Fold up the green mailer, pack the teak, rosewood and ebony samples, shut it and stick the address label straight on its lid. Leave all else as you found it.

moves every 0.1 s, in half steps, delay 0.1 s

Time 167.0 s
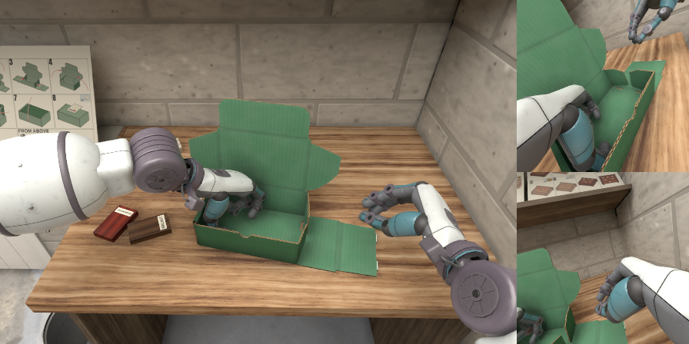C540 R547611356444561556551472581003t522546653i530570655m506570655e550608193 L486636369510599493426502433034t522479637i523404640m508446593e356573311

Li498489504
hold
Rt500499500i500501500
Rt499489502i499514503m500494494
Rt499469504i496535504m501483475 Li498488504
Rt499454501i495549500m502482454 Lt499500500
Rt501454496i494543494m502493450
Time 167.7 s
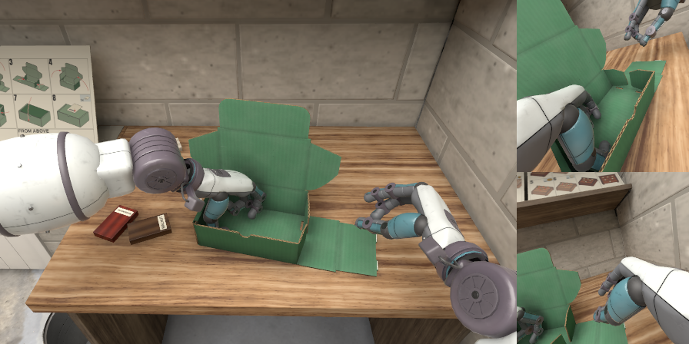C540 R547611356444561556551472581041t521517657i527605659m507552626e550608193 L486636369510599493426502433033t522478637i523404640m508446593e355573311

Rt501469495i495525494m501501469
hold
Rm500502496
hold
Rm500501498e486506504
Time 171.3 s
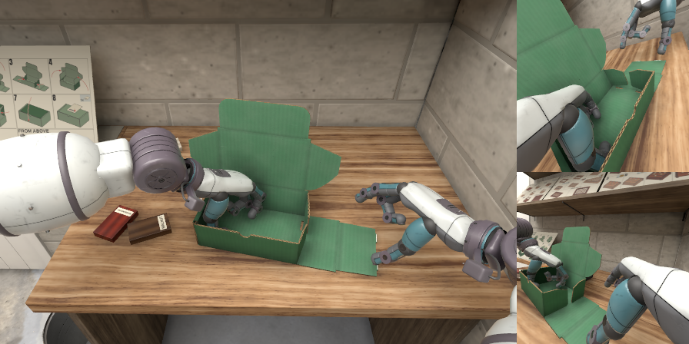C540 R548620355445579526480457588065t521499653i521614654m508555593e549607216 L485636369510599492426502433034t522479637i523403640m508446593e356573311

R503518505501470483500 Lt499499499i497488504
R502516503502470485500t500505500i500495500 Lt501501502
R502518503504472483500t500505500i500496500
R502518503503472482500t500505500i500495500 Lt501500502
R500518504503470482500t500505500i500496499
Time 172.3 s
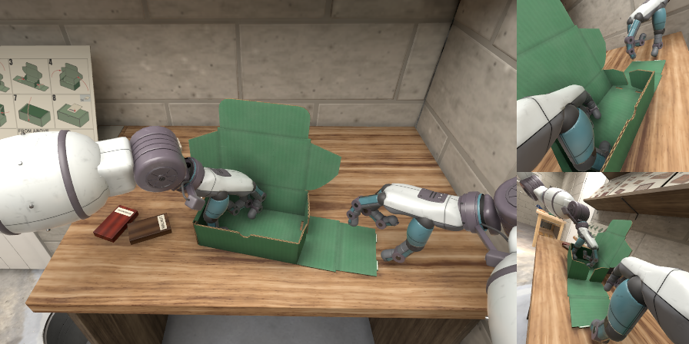C540 R550627354464593508428467560040t522516648i522599646m508555593e561595232 L485636369509599492426501433033t522478638i523404641m508446593e356572312

R500518504504470483500t501504493i501497495 Lt502504502i497488503
R502516503504472483500t500504497i500498500 Lt502504502
R502516503503472482500t501511497i501492500m500500497
R501516502503472482500t500502495i501497494m501500500 Lt503505503
R499516503503470482500t501502492i501498493m500500501
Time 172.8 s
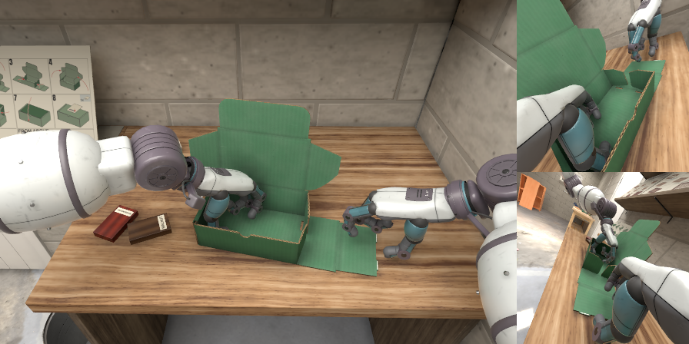C540 R550631354478597505410478538028t523524641i524591641m508555591e564590238 L485636369508599492426501433033t522478639i523404641m508446593e356572312

R499518503502474485500t501499493i501500495
R502510506501484490500t501502496 Lt504506502i498488502
R502508503t500501500
Rt500504500i500496499m500500497
R502504503498500501500t500501500i500499500m501500500 Lt504507502
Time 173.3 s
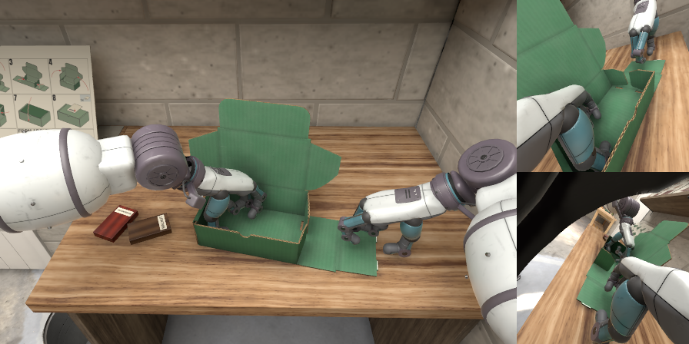C540 R551633353487599504404486523027t524525634i525590635m508555593e564588241 L485636369508599491426500433033t523478639i523404641m508446593e356572312

Rm500500501
R502506506i500502501
R502518506
R502528506 Li497488503
R502532506500498500500
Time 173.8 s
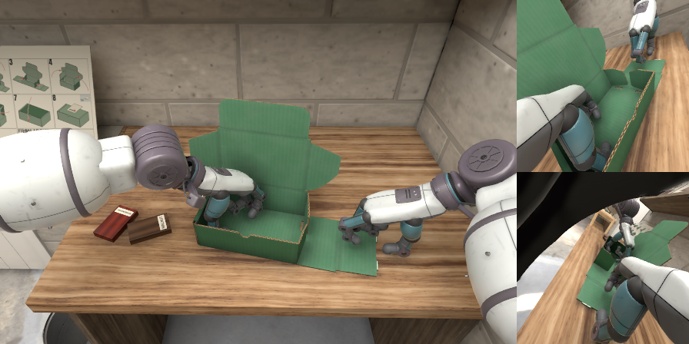C540 R551635354486599503404486523025t524526633i525590635m508555593e564588242 L485636369508599491426500433034t523479638i523404641m508446593e356572312

R503530508
R503520508 Lt503505501
hold
hold
R493512507 Lt502504501
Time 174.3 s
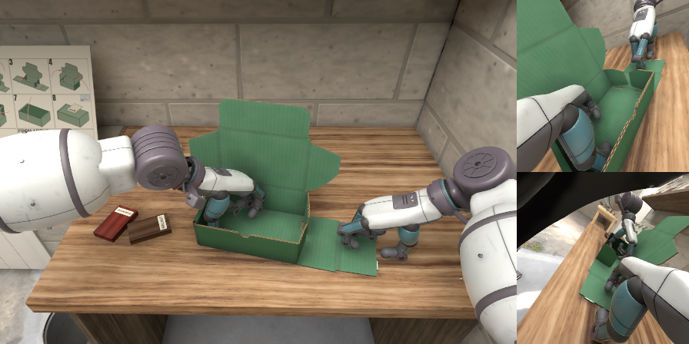C540 R551637354487599504404487523025t525527632i525590635m508555593e563588243 L485636369508599492426501433035t524480638i523403641m508446593e356572312

R484510508t499498502 Lt501503501
R478508510t499498502 Li497489503
R482506509500500504500t499498502 Lt500502501
R490502506502500515500
R496496505506500527500
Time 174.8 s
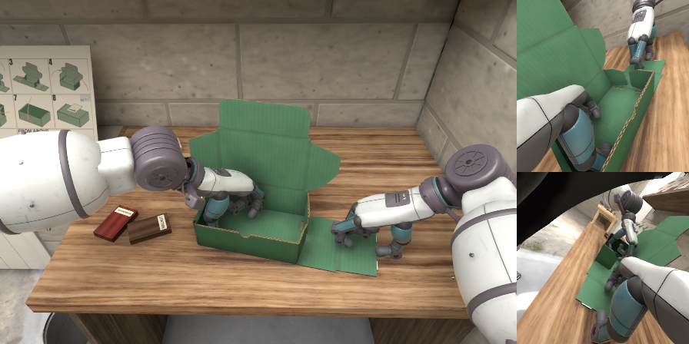C540 R548637355487599504404486523027t524525634i525590635m508555593e562589243 L485636369509599492426501433035t524480638i523404640m508446593e356572312

R499490506508500535500t499502500 Lt499501501i497490503
R499486506506500536500t500503499 Lt499501500
R493476507507500533500t500504498 Lt499500500
R487468509507500529500t500505498
R478466510504500526500t499506497 Lt498499500
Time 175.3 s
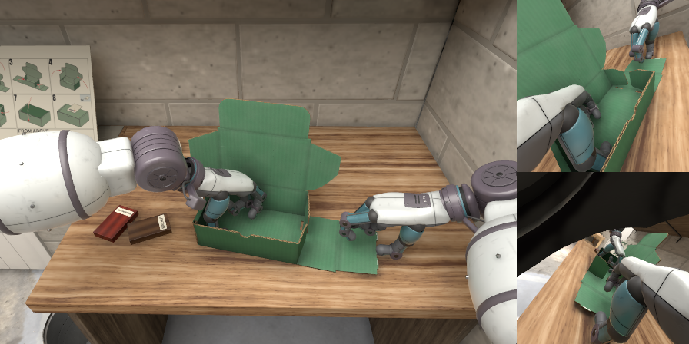C540 R547631355459591510412458521029t524523635i525590635m508555593e560590244 L486636369509599492426501433035t524481637i523404640m508446593e356572311

R474472512505500523500 Lt498498500
R476488511502498515500t500506498
Lt498498500
Rt500503501
hold
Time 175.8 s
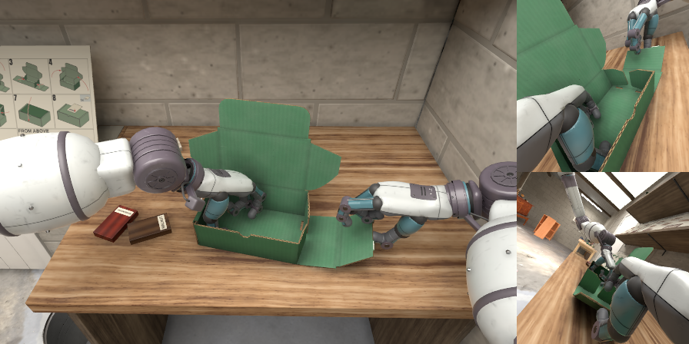C540 R542625356449585512417447519023t524529632i525590635m508555593e557591245 L485636369509599492426502432033t523478637i523403640m508446593e356573311

Rt500501501
Rt500500501 Li497491504
R498506504t500499500i500499499
R488508508499500498500t500501499i500497499m500500499
R487512509t501505498i501494498m500500496
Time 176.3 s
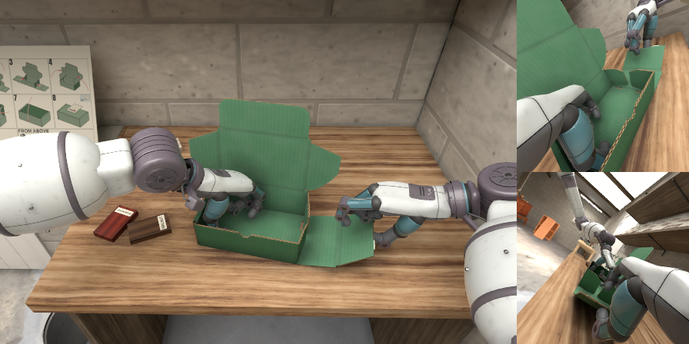C540 R542625356448585512417447519024t524528633i525590635m508555593e557591245 L485636369509599492426502433033t522478637i523404640m508446593e356573311

R490512506499500498500t501510497i501491497 Lt499501500
R498512504t501509498m500500496
R500512504t501509498i501493498m501500496
R505512504t500503500i500498500m501500496 Lt499500500
R505512504t500503500i500498500m500500496 Li497490505
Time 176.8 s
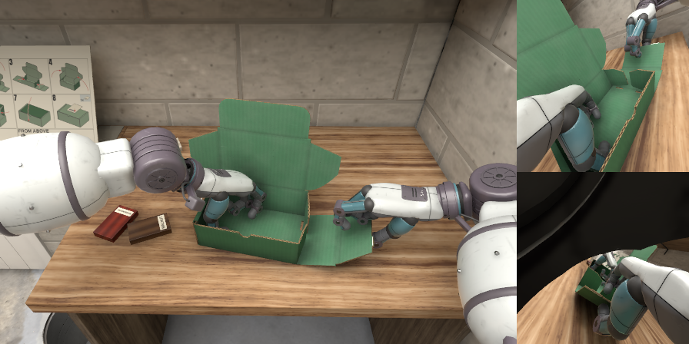C540 R540627357449585512417448519008t525538630i527579631m509555587e556592246 L486636369510599492426502433033t522478637i523404640m508446593e356573311

R504512502t500499500i500501501m500500496
R504512502t500502499i500499500m500500496 Lt499500500
R504512502t501500500i500501500m500500496 Lt501501502
R507510503t501502499i500499499m500500496 Lt502501502
R505510504t500499500i500501500m500501497
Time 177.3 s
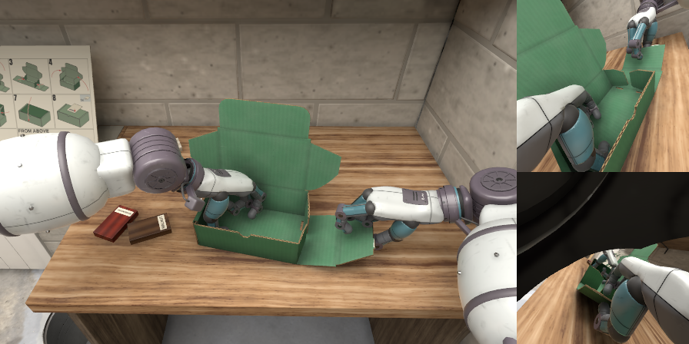C540 R541629356449585512417448519007t525539630i527579632m509555580e556592246 L486636369510599493426502433032t521478637i523405641m508446593e356573311

R505512504t500502499i500499500 Lt502502502
R504512502t500499500i500501501m500501499
R507512503t500502500i500499500 Lt502503503
R507510503t500499500i500501500 Li497489503
Rt500502499i500499499 Lt503504502
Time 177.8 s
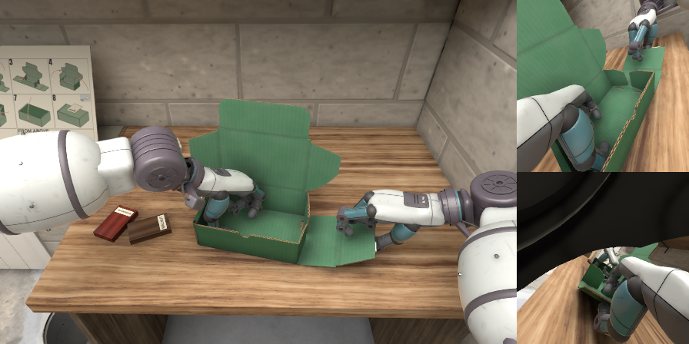C540 R542630356449585512417448519008t525539630i527579632m509556578e556592246 L486636369509599492426502433032t521478638i523405641m508446593e356572312

R504506502t500499500i500501500
R505506504t500502500i500499500 Lt503505503
R505506504t500502500i500498500
Rt500510498i501490499 Lt504506503
R502504503t500510497i501491498m500500501
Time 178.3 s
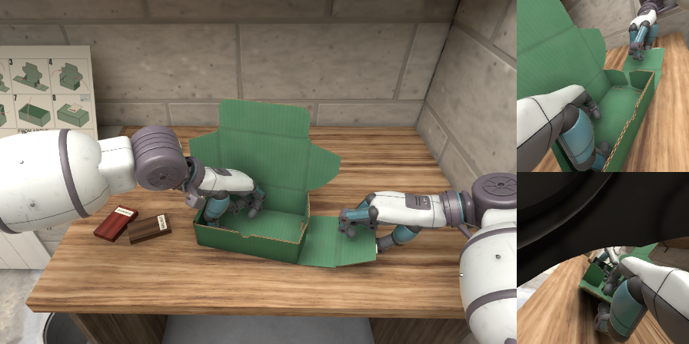C540 R543631356449585512417448519006t525540630i527577632m509556578e557591246 L486636369508599492426501433032t522477639i523404641m508446593e356572312

Rt500510497i501492498 Lt504507502i497489502
Rt501509498i501494499
Lt505507502
Rt501510497i501493498 Lt505507503
Rt501511496i501492497
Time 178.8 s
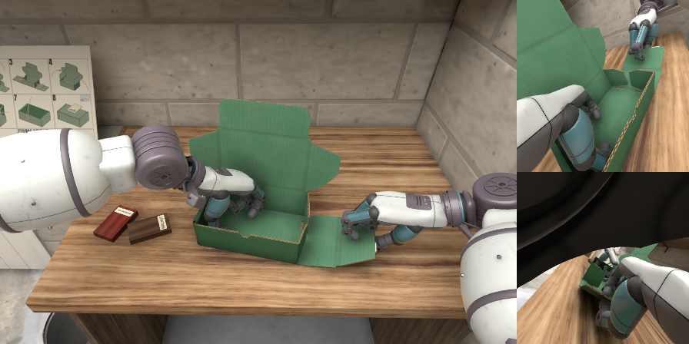C540 R543631356449585512417448519000t525546631i528570632m509557579e557591246 L486636369508599491426500433033t523478638i523404641m508446593e356572312

Ri501491496 Lt504507502
Rt502512495i502491496
Ri502491496 Li497488503
hold
hold
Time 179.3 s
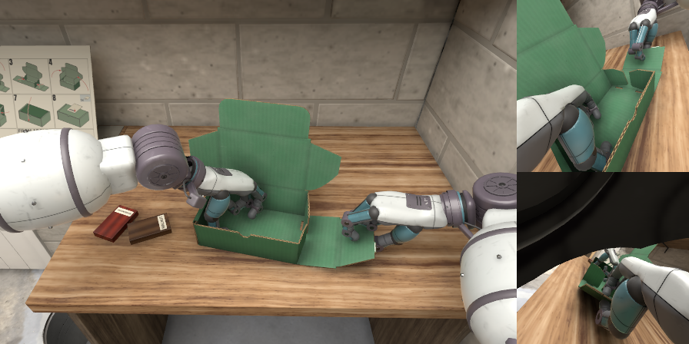C540 R543631356449585512417448519000t525546632i528569633m509557579e557591246 L486636369508599491426500433034t524480638i523404641m508446593e356572312

R496492505 Lt502505501
R488470508499502503500
R479456508500502500500 Lt501504501
R471454511496500490500t501513494 Lt500503501
R465458513493500478500 Lt500502501
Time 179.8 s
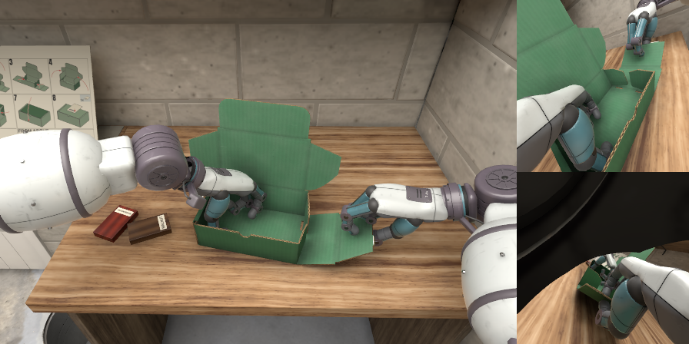C540 R540624357450586513416449519000t525545633i529567633m509557579e557592245 L486636369508599492426501433035t525481638i523404640m508446593e356572312

R461460513491500470500t501514493
R456466514490500466500 Lt499502500
R451468517490500466500 Lt499501500
R447472517490500466500 Lt498501500
R442476518490500466500t502514493 Lt498500500
